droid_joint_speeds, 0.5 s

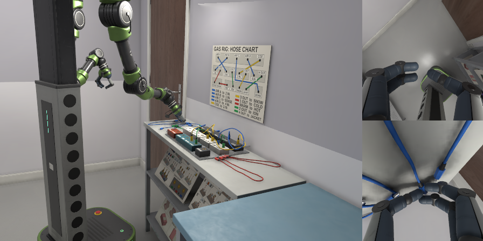R joints -18 19 62 -41 -73 -29, 677 -122 865, 66 6 -74, 23 93 29, 0, tips 0 -8 131, 12 12 132, -12 -1 128. L joints 27 -14 140 29 -110 100, 358 341 1059, 11 31 -94, 48 -85 -23, 16, tips 0 17 130, 12 -16 131, -12 -16 131. Torso joints 744. Base. Camera -721 -1387 1334, 72 65 -24, 68 -73 3

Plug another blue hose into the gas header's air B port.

[0.03, 0.09, -0.16, -0.01, 0.07, 0.03, 1.00, 0.000, 0.000, 0.000, 0.000, 0.000, 0.000, 0.000, 0.000, 0.000, 0.00, 0.00, 0.00, 0.00, 0.00, 0.00, 0.88, 0.000, 0.000, 0.000, 0.000, 0.000, 0.000, 0.000, 0.000, 0.000, 0.000, 0.000, 0.000, 0.000]
